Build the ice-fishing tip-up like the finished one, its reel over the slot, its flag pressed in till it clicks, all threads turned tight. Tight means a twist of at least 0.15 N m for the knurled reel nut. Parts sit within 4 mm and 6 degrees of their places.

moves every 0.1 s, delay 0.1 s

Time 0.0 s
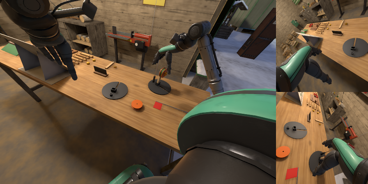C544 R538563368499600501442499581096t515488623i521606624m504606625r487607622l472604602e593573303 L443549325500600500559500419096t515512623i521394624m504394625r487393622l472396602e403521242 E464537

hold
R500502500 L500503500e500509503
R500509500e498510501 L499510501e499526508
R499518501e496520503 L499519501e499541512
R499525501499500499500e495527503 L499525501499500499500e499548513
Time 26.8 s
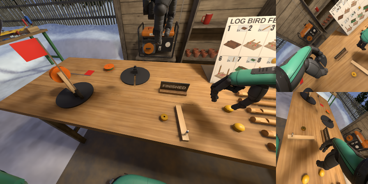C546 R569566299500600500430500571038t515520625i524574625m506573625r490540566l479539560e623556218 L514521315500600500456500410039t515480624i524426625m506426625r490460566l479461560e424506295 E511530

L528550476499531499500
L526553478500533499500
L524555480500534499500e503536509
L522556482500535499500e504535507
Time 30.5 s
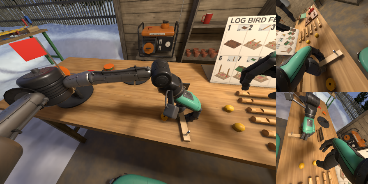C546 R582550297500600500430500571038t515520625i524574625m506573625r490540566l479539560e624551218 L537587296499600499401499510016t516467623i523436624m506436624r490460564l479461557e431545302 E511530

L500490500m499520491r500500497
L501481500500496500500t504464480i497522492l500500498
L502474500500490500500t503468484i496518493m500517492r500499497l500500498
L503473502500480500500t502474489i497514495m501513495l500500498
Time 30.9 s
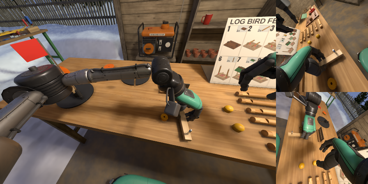C546 R581551297500600500430500571038t515520625i524574625m506573625r490540566l479539560e624551218 L538583296499600499400499508015t516466623i524436625m505436624r490460560l479460554e431542302 E511530

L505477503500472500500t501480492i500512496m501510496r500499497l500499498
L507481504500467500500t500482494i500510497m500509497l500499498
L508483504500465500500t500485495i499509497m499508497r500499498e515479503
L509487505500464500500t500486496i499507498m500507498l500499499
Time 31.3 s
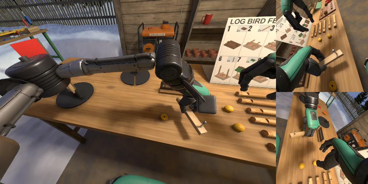C546 R581551297500600500430500571038t515520625i524574625m506573625r490540566l479539560e624551218 L540573297499600499404499471016t516467623i524436625m506436625r490459557l478459552e433535303 E511530

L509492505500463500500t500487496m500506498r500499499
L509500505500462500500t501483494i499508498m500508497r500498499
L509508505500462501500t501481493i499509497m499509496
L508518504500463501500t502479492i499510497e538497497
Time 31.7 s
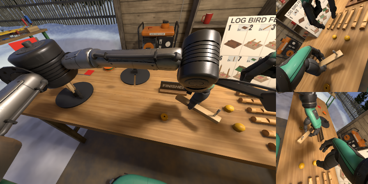C546 R581550297500600500430500571038t515520625i524574625m506573625r490540566l479539560e624551218 L543569299500600499433499426017t515468623i524436625m506435625r490458556l478458551e444528304 E511530

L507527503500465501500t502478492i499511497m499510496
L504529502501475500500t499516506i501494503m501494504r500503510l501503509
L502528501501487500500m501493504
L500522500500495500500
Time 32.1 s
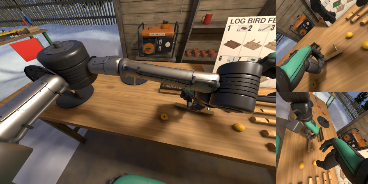C546 R581551297500600500430500571038t515520625i524574625m506573625r490540566l479539560e624551218 L546579301500600500474499403000t516453619i523442624m506443622r490458557l478459552e458530302 E511530

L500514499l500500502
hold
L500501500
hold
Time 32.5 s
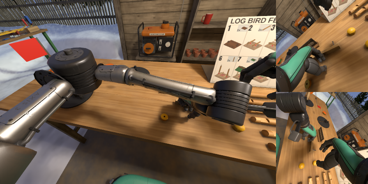C546 R581551297500600500430500571038t515520625i524574625m506573625r490540566l479539560e624551218 L546586301500600500479500402017t515469625i524437626m506437625r490460565l479461560e460533302 E511530

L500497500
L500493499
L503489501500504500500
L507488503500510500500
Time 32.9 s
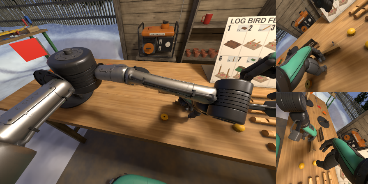C546 R581551297500600500430500571038t515520625i524574625m506573625r490540566l479539560e624551218 L547585301500600500479500402017t515469625i524437626m506437625r490460565l479461560e460533302 E511530

L509489506501513499500
L510493509501512499500
L509497511500508500500
L507500511
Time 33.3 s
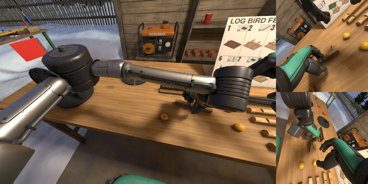C546 R581551297500600500430500571038t515520625i524574625m506573625r490540566l479539560e624551218 L550581304500600500464500407017t515469625i524437626m506437625r490460565l479461560e458532302 E511530

L504503508
L501505504
L500505501
L500504500
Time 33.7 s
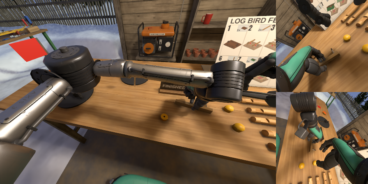C546 R581551297500600500430500571038t515520625i524574625m506573625r490540566l479539560e624551218 L552582307500600500461500408017t515469625i524437626m506437625r490460565l479461560e458532302 E511530

L500505499i500499500
hold
Li500498500
L499504499
hold
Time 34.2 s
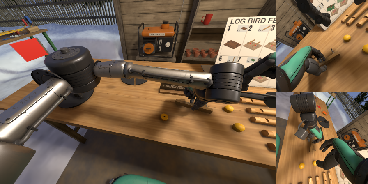C546 R581551297500600500430500571038t515520625i524574625m506573625r490540566l479539560e624551218 L552582308500600501461501408017t515470625i523438625m506437625r490460565l479461560e459533303 E511530

Li501497501
L499502499
L500501499
L500499499
L499499497m500500501
L498500496
L498501495i500501500
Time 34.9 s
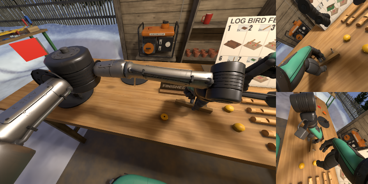C546 R581551297500600500430500571038t515520625i524574625m506573625r490540566l479539560e624551218 L552582307500600500461500408019t515470625i524435626m507437625r490460565l479461560e458532302 E511530

L498502495e499497500
L497502494m500500499
L497502493i499502500
L497502493
